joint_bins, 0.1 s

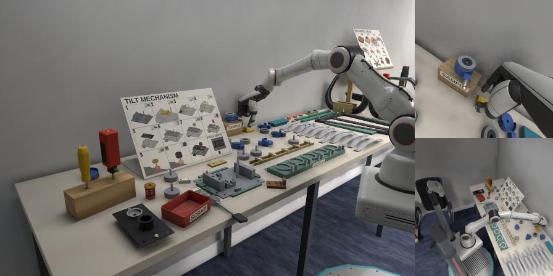R joints 33 49 62 13 43 -40, 783 -369 54, 3 9 -100, 96 -29 0, 18, tips 21 39 177, 22 94 178, 9 62 105, -14 57 94, -30 56 84. Torso joints 428. Base. Camera 191 1095 476, 47 -83 -31, -87 -50 1

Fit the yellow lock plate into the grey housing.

128 129 128 131 128 123 35 128 128 128 128 128 128 128 128 128 128 128 128 128 128 128 128 128 128 128
